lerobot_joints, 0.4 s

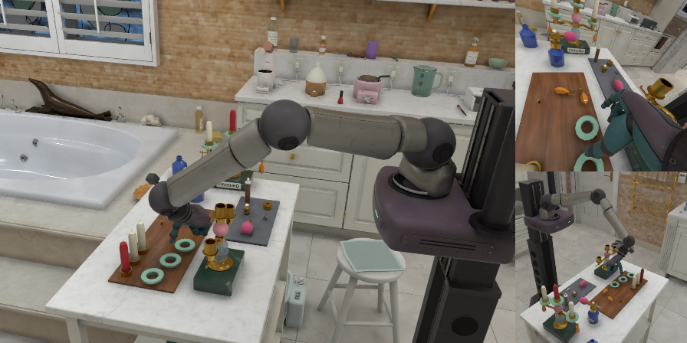R joints -25 79 -30 59 -7 66 154, 635 -34 891, 26 -22 -94, -64 -77 1, 55, tips 15 -2 124, 15 93 126, 6 44 74, -10 40 66, -21 39 59. Torso joints 822. Base. Camera 311 981 1602, 12 -89 -44, -99 -15 4
{"j1.pos": -25.1, "j2.pos": 79.3, "j3.pos": -29.7, "j4.pos": 58.7, "j5.pos": -7.3, "j6.pos": 65.8, "j7.pos": 153.7, "grip.pos": 57, "thumb_x.pos": 14.9, "thumb_y.pos": -1.8, "thumb_z.pos": 124.4, "index_x.pos": 15.3, "index_y.pos": 92.5, "index_z.pos": 126.2, "middle_x.pos": 6.0, "middle_y.pos": 43.9, "middle_z.pos": 74.3, "ring_x.pos": -9.8, "ring_y.pos": 39.8, "ring_z.pos": 65.7, "little_x.pos": -21.4, "little_y.pos": 39.2, "little_z.pos": 59.3, "t1.pos": 821.8, "forward.pos": 0.0, "left.pos": 0.0, "turn_left.pos": 0.0}

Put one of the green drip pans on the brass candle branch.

{"j1.pos": -22.1, "j2.pos": 86.3, "j3.pos": -29.5, "j4.pos": 51.0, "j5.pos": -6.5, "j6.pos": 65.9, "j7.pos": 154.7, "grip.pos": 47, "thumb_x.pos": 14.9, "thumb_y.pos": 7.8, "thumb_z.pos": 124.9, "index_x.pos": 15.2, "index_y.pos": 86.2, "index_z.pos": 126.0, "middle_x.pos": 6.0, "middle_y.pos": 43.9, "middle_z.pos": 72.3, "ring_x.pos": -9.8, "ring_y.pos": 40.8, "ring_z.pos": 63.7, "little_x.pos": -20.8, "little_y.pos": 39.0, "little_z.pos": 58.5, "t1.pos": 821.8, "forward.pos": 0.0, "left.pos": 0.0, "turn_left.pos": 0.0}
